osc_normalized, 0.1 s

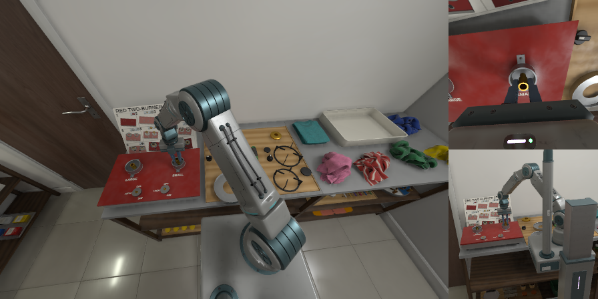R 474 349 122, -14 0 -99, 0 -100 0, 19. Base. Camera 0 144 759, 63 -6 -78, -9 -100 0

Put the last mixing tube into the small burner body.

[-0.001, -0.001, -0.015, 0.000, 0.000, 0.000, 1.00, 0.000, 0.000, 0.000]
